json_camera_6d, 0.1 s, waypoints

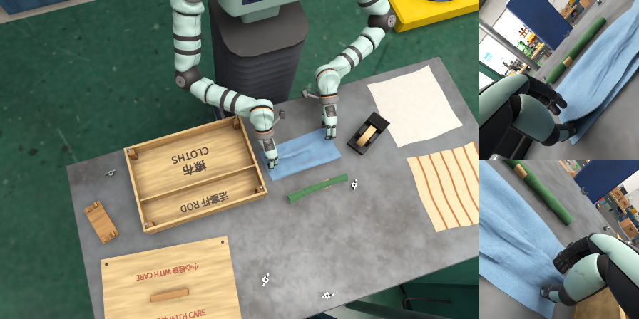R 108 -4 1289, 0 35 94, 27 90 -34, 29, tips 12 19 104, 18 61 105, 3 60 105. L 316 -96 1321, 5 59 81, -20 -79 58, 24, tips 13 -22 104, 18 -59 105, 3 -58 105. Base. Camera 2091, 1 -31 -95
{"right": {"position": [0.108, -0.004, 1.289], "rotation": [0.962, -0.256, 0.097, 0.274, 0.900, -0.338], "gripper": 0.029, "thumb": [0.012, 0.019, 0.104], "index": [0.018, 0.061, 0.105], "middle": [0.003, 0.060, 0.105]}, "left": {"position": [0.316, -0.096, 1.321], "rotation": [-0.978, 0.194, -0.075, -0.201, -0.787, 0.583], "gripper": 0.024, "thumb": [0.013, -0.022, 0.104], "index": [0.018, -0.059, 0.105], "middle": [0.003, -0.058, 0.105]}, "base": [0.000, 0.000, 0.000]}

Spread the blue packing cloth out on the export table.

{"right": {"position": [0.107, -0.006, 1.290], "rotation": [0.960, -0.262, 0.098, 0.279, 0.898, -0.341], "gripper": 0.032, "thumb": [0.012, 0.017, 0.104], "index": [0.018, 0.062, 0.105], "middle": [0.003, 0.061, 0.105]}, "left": {"position": [0.315, -0.098, 1.322], "rotation": [-0.979, 0.190, -0.076, -0.198, -0.788, 0.583], "gripper": 0.032, "thumb": [0.013, -0.016, 0.104], "index": [0.018, -0.062, 0.105], "middle": [0.004, -0.060, 0.105]}, "base": [0.000, 0.000, 0.000]}
